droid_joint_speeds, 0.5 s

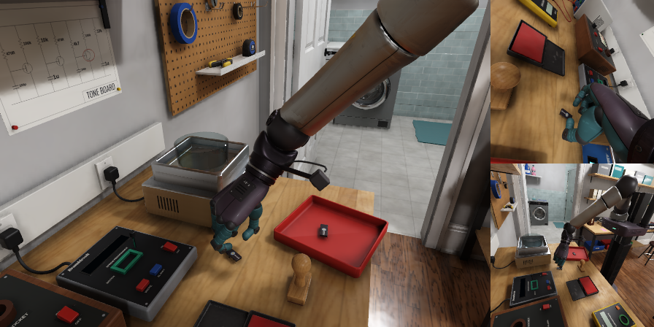R joints -40 71 -41 90 -66 -51 49, 599 186 33, 14 -8 -99, 46 89 0, 15, tips 17 26 107, 17 68 108, 6 44 74, -10 40 66, -21 39 60. Torso joints 818. Camera 409 606 438, 33 -83 -45, -93 -36 -2

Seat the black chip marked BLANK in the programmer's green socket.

[0.01, 0.11, 0.02, -0.07, 0.08, 0.01, -0.03, 0.88, 0.000, 0.009, -0.001, 0.001, -0.009, -0.003, 0.000, 0.000, -0.005, 0.000, 0.001, -0.003, 0.000, 0.000, -0.004, 0.000]
